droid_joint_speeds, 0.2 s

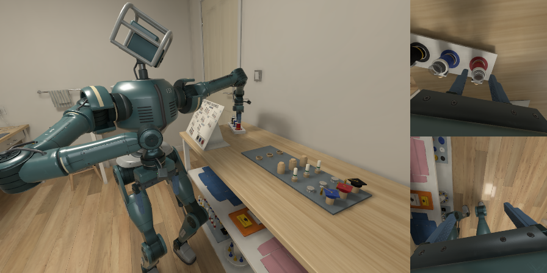R joints 70 48 -74 121 -101 97 -110, 379 -173 108, 0 0 -100, 0 -100 0, 110. L joints 127 63 90 73 -118 -64 -78, -13 736 98, 0 0 -100, 78 -62 0, 47. Torso joints 359. Base. Camera 833 -378 484, -70 63 -34, 68 73 -5

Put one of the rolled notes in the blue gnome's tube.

[0.00, 0.00, 0.00, 0.00, 0.00, 0.00, 0.00, 0.00, 0.16, -0.27, -0.19, 0.21, -0.08, -0.08, 0.01, 0.74, 0.000, 0.000, 0.000, 0.00]
